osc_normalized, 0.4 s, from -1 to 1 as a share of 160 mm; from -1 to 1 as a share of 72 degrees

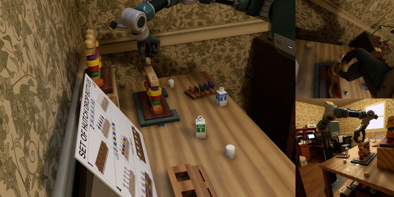R 587 -187 180, 2 -1 -100, -57 -82 0, 28, tips 15 24 125, 24 68 125, 6 66 125, -10 43 56, -22 42 51. Base. Camera 712 920 572, -9 -89 -45, -98 15 -10

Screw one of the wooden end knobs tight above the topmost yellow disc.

[0.000, -0.005, 0.007, -0.002, -0.002, 0.650, 0.16, 0.003, -0.048, -0.004, 0.002, 0.038, 0.001, 0.000, 0.048, 0.001, 0.001, -0.014, 0.026, -0.004, -0.004, 0.024, 0.000, 0.000, 0.000]
